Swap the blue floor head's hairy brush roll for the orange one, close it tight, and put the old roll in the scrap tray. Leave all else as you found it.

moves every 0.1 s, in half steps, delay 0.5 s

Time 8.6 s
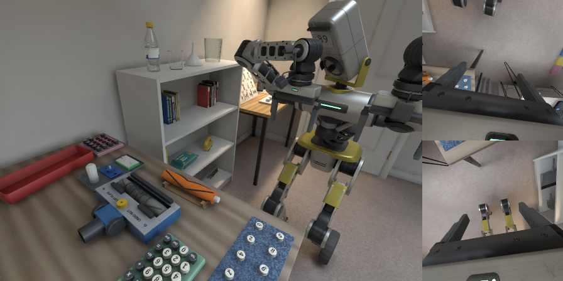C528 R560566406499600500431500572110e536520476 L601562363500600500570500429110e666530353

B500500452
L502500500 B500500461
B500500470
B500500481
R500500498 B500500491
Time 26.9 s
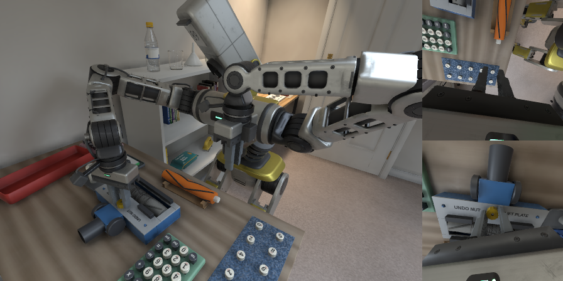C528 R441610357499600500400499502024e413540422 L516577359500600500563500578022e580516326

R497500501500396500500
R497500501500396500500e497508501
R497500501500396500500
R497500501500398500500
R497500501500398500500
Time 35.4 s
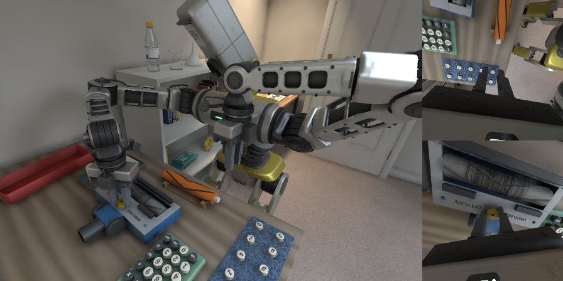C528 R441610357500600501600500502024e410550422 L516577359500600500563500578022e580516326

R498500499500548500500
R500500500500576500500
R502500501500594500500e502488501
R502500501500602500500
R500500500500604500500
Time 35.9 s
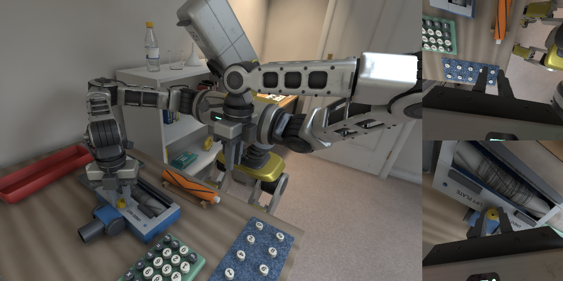C528 R440610357500600500600500506036e410550422 L516577359500600500563500578022e580516326

R500500500500604500500
R500500500500602500500e503490499
R500500500500602500500
R500500500500604500500e504484500
R500500500500604500500
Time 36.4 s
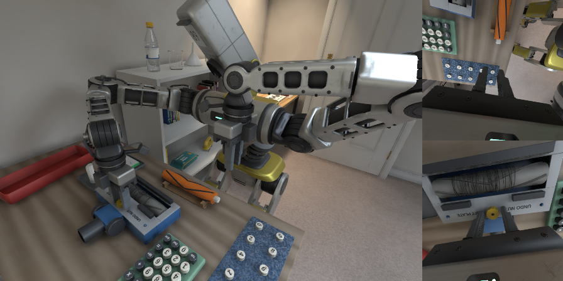C528 R440610357500600500571500429036e411548422 L516577359500600500563500578022e580516326

R502498501500604500500
R500500500501604498500e503490499
R500500500501604498500
R500500500500604500500
R500500500500602500500e507482499
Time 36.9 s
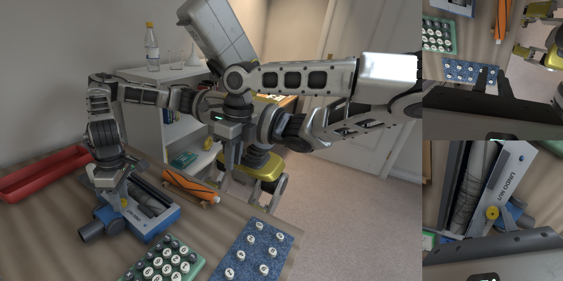C528 R440610357500600500482500402036e411545422 L516577359500600500563500578022e580516326

R500500500500602500500
R500500500500604500500
R500500500501604498500
R500500500501596498500e507482499
R500500500500560500500
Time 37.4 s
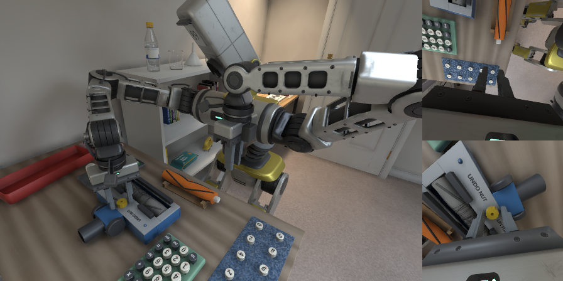C528 R440610357500600499409500460036e412542422 L516577359500600500563500578022e580516326

R500498500500522500500
R500500500
hold
R500500500500496500464
R500500500500478500500
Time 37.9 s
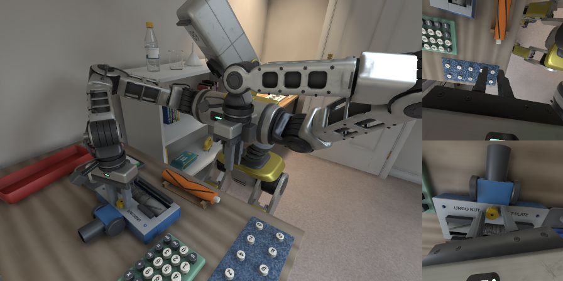C528 R440610357500600499409500541036e414538422 L516577359500600500563500578022e580516326

R500500500500454500500
R500500500500428500500
R500500500500408500500
R500500500499398502500e496512500
R500500500499396502500
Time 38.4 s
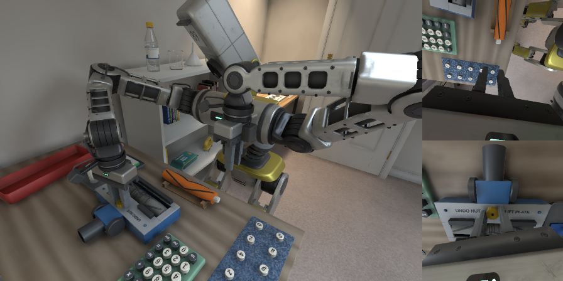C528 R441610357500600500407500536026e414539422 L516577359500600500563500578022e580516326

R500500500500396500500e497508501
R500500500500396500500
R500500500499396502500
R500500500498396499500e494512504
R498500499498396499500
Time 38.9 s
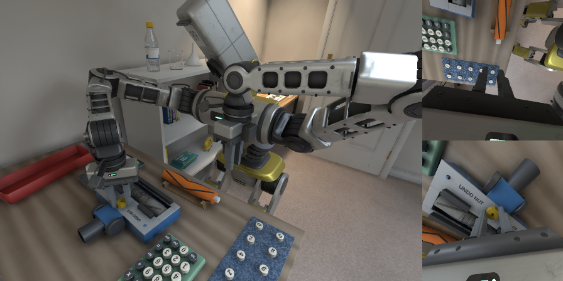C528 R441610357500600500410500456025e412543422 L516577359500600500563500578022e580516326

R498500499499396502500e497508501
R498500499499396502500
R498500499498396499500e497508501
R498500499498396499500
R498500499498398499500
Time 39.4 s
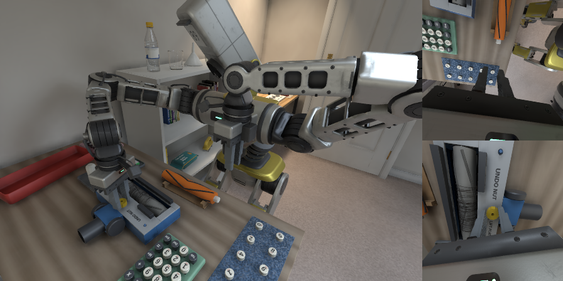C528 R441610357501600500486500401025e411546422 L516577359500600500563500578022e580516326

R498500499498398499500e499504502
R500498500498396499500
R500498500499396502500
R500498500499404502500
R500498500500440500500
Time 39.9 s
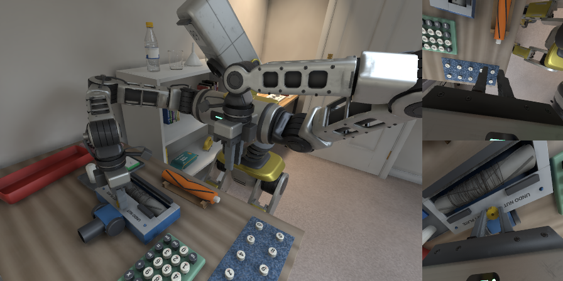C528 R441609357500600501574500433025e411549422 L516577359500600500563500578022e580516326

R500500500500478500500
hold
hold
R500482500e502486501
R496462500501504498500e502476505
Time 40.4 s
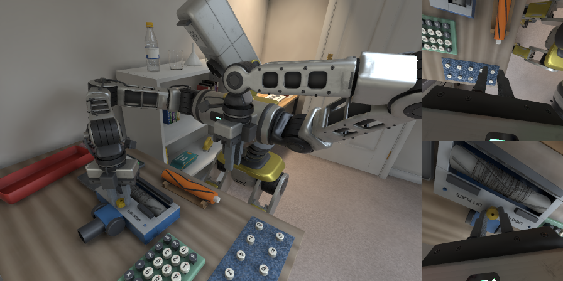C528 R441609357500600500600500510025e410551422 L516577359500600500563500578022e580516326

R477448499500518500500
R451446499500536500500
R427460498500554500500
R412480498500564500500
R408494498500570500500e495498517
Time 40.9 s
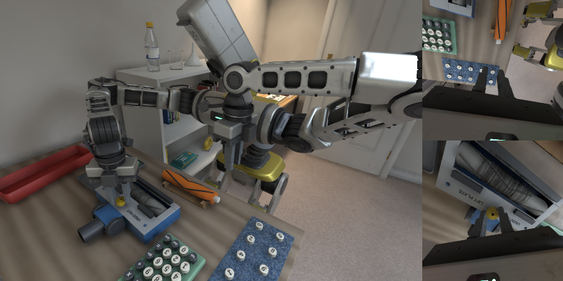C528 R440605357500600500599500510026e411548422 L516577359500600500563500578022e580516326

R408504496500568500500e497500512
R416528497500562500500e496510505
R432554497500552500500
R457576499501532503500
R481584499499514502500
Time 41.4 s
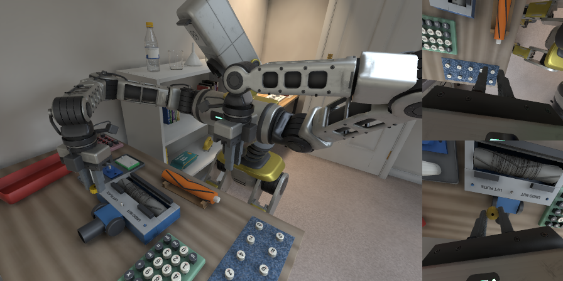C528 R421597356501600500592500461025e409545427 L516577359500600500563500578022e580516326

R496574500
R500554500
R502534501
R502520501
R500508500
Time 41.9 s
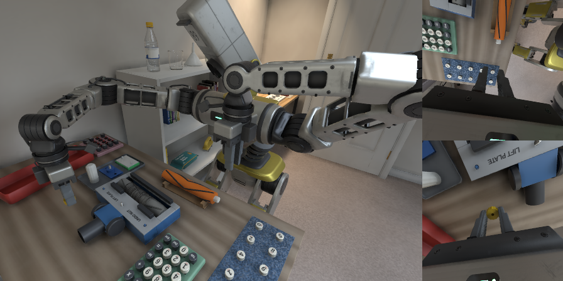C528 R406612356500600500570500429025e408552428 L516577359500600500563500578022e580516326

hold
hold
R500500500500500500519
hold
hold
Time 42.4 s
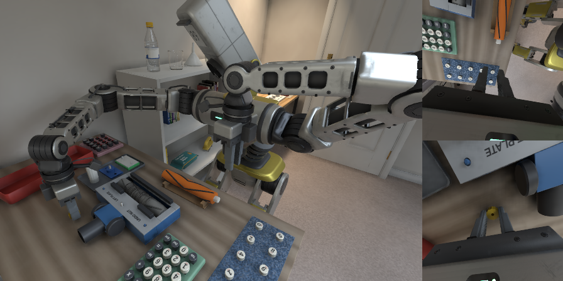C528 R406620356500600500570500429025e407556428 L516577359500600500563500578022e580516326

hold
hold
hold
R500472500 L475506507
R500444500e503472499 L449512513
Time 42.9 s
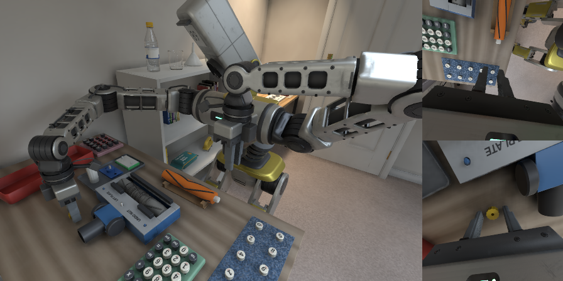C528 R406620356500600500570500429044e407556428 L516577359500600500563500578022e580516326

R500422500e504462500 L424518520
R500418500e506462500 L413522522
R500430500e507468499 L407524524e396486521
R500452500 L405524525e398492526
R500476500 L405524525
L405524525
L405524525
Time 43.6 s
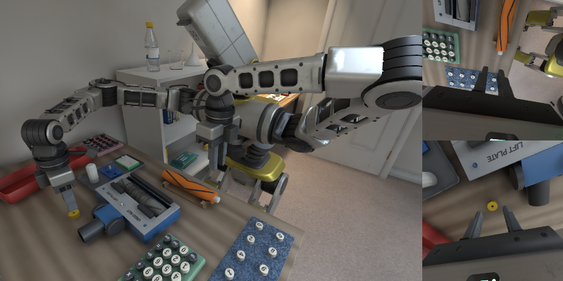C528 R406605356500600500570500428044e408549428 L501580363500600500563500578022e563512328

L405522525
L410522523
L418520520
L437516515
L457510510e465512527
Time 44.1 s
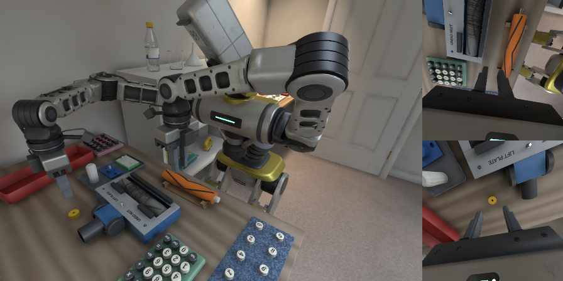C528 R406599356500600500570500429044e409547428 L475587370500600500563500578022e536514335

L478504506
hold
hold
hold
hold
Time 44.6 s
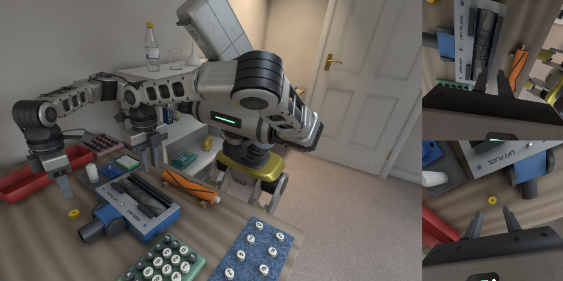C528 R406599356500600500570500429044e409547428 L456592375500600500563500578022e519520343

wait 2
L500522500498498499500
L501546498
L503562499
L502564501
L500552500
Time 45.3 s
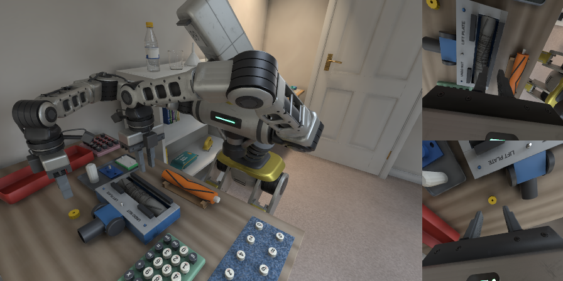C528 R406599356500600500570500429044e409547428 L455592375500600500563500578022e519520344

L500538500
L500526500
L500518500
L500510500
L500504500
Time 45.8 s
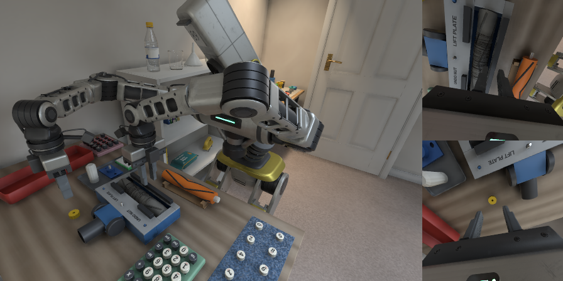C528 R405599356500600500570500429044e409547428 L456606375500600500562500578022e515526343

hold
hold
L500500500501500498478
hold
hold
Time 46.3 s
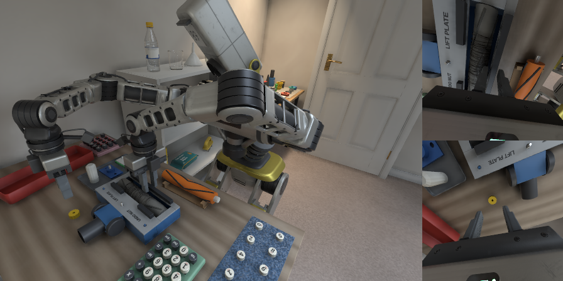C528 R406599356500600500570500429044e409547428 L456610375500600500562500578022e514527343

hold
hold
hold
R500500500500500500507 L500484500
L502462496
L511440485499496502500
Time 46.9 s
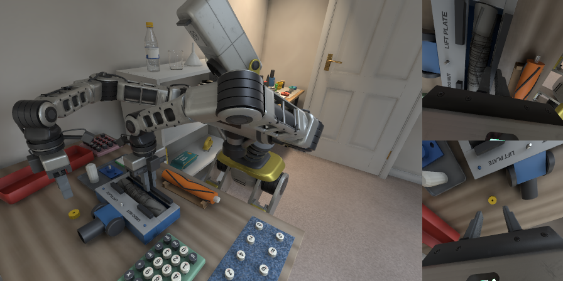C528 R406599356500600500570500429044e409547428 L456610375501600500562500578011e514528343

L523430471499492502500
L541442450500486500500e559462473
R504500500500502500500 L556462433501480498500e570470462
R524500506502520501500 L564480420501478498500e577478456
R545498512502542501500 L567488418500476500500
R564498518500560500500 L566490419500476500500
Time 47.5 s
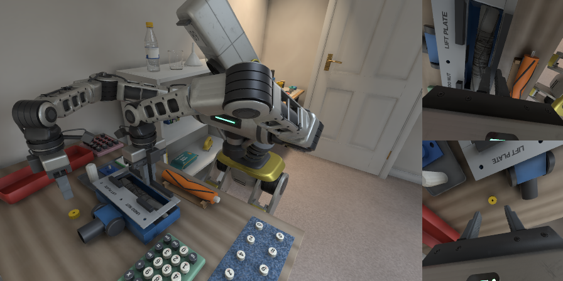C528 R406599356500600500570500429051e409547428 L458599372500600500560500580011e520522341

R578498522500572500500 L565492419498478499500
R581498523500578500500e502482512 L565492419498478499500
R581498523501578498500e505476509 L565492419498476499500
R583496524501578498500 L563492422500478500500
R583498524501578498500 L558492429500480500500e568506487
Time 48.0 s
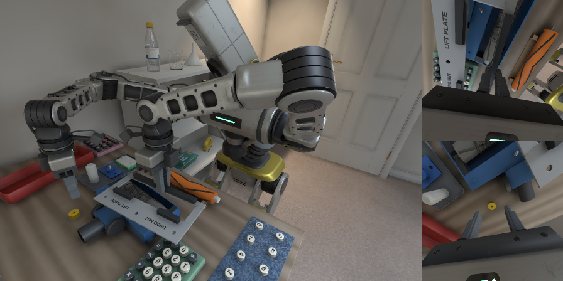C528 R414599358500600500548500412051e408545430 L475593351500600501542500591011e541517330

R579498523500576500500 L545494445498484499500e551502493
R573498522500572500500 L531496463499490497500e532502496
R557500515501556498500 L515498480
R538500512501538498500 L503498493500498500500
R519500506501520498500
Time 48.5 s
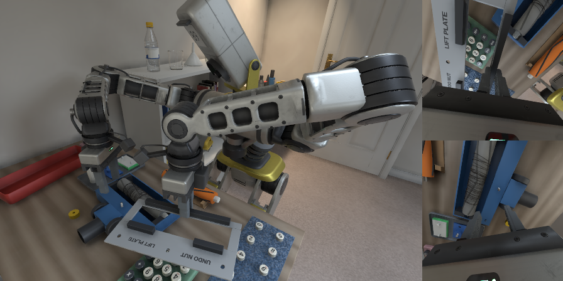C528 R437598365500600500478500403051e410540432 L492591330500600501522500597011e562518323

hold
L499500502
hold
hold
hold
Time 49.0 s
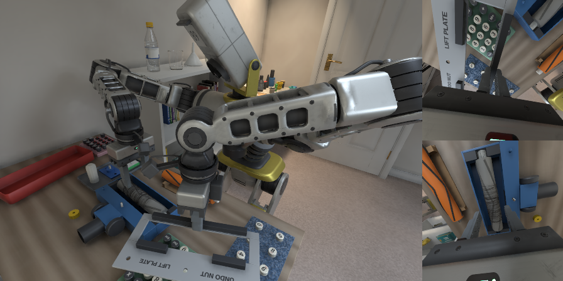C528 R450598368500600500438500422051e412536429 L496590325500600500517500598011e566519322

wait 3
R498522499
R498546499
R498562499
R501562498500502500500e496520488
R500552500
R500536500
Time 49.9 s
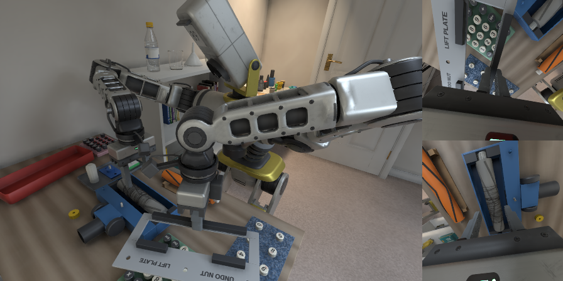C528 R450600368500600500438500422051e412537429 L496590325500600500517500598011e566519322

R500526500
R500518500
R500510500
hold
hold
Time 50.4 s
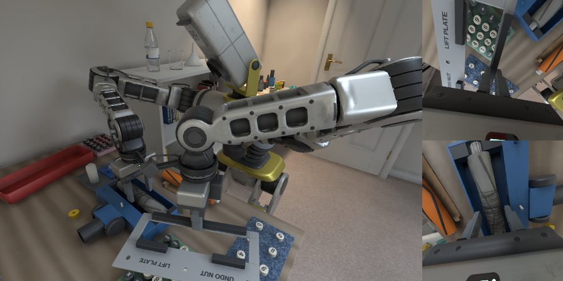C528 R450613368500600500437500422051e410543426 L496590325500600500517500598011e566519322

hold
R500500500500500500460
R500500500499500502460
R500500500499500502460
hold
hold
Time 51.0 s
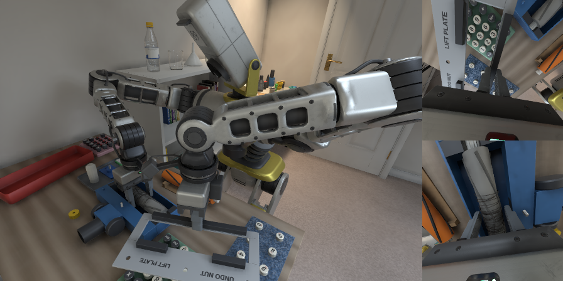C528 R450617368500600500437500422051e410544426 L496590325500600500517500598011e566519322

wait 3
R500476500
R497448501
R490422502500504500500
R477412508500510500500e503462534
R448426520500520500500e495474552
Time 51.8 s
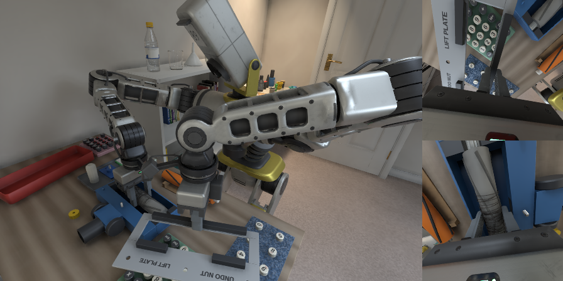C528 R450617368500600500437500422040e410544426 L496590325500600500517500598011e566519322

R420450531500532500500e488490569
R403476535501538498500
R399492538500540500500
R398500537502542501500
R398500537502542501500
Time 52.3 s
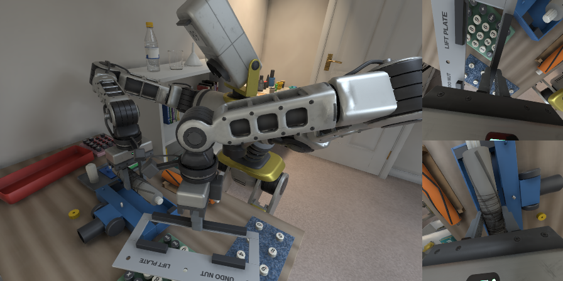C528 R444598370499600500431499428040e410537434 L496590325500600500517500598011e566519322

R398500537500542500500e497514549
R397500539499542502500e499512543
R398498537499542502500e501510535
R398500537500540500500
R399498538500540500500
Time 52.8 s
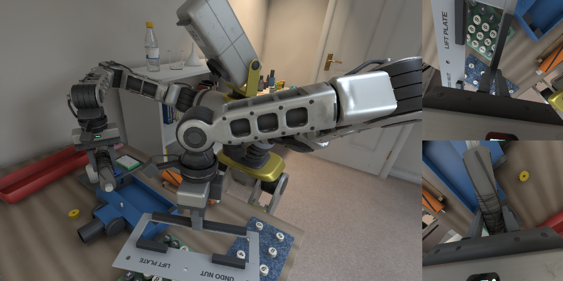C528 R417595380500600500409500459040e407541452 L496590325500600500517500598011e566519322

R399500538501542503500
R398500537501542503500
R398498537500540500500
R403498535500538500500e500496485
R411500532501536503500
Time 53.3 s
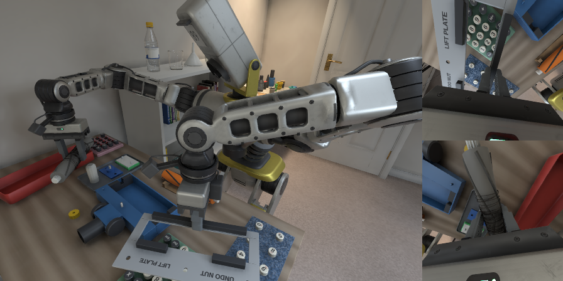C528 R389595391501600500400501497040e407545461 L496590325500600500517500598011e566519322

R429498524501530503500
R452498517499520502500
R476498505
R492498499499502502500
hold
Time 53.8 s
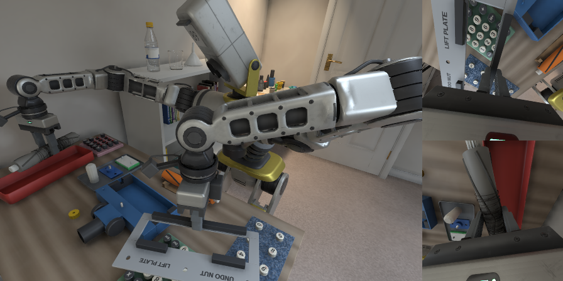C528 R362595401500600500406500534040e406546458 L496590325500600500517500598011e566519322

hold
R502520501
R502542501501500498500
R500558500
R501562498
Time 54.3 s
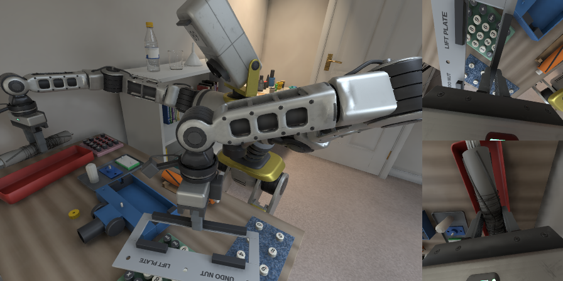C528 R355595403500600500410500543040e406546455 L496590325500600500517500598011e566519322

R500564500e498516504
R500558500
R500544500
R500528500
R500512500
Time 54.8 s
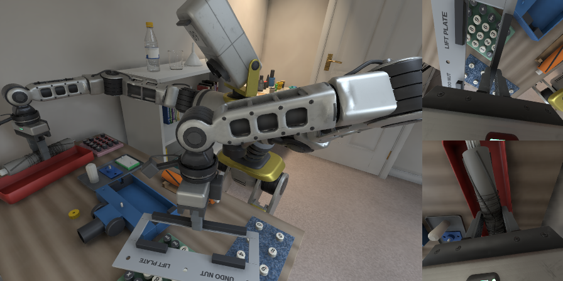C528 R356607403500600500410500543040e405551456 L496590325500600500517500598011e566519322

hold
hold
R500500500500500500511
hold
hold
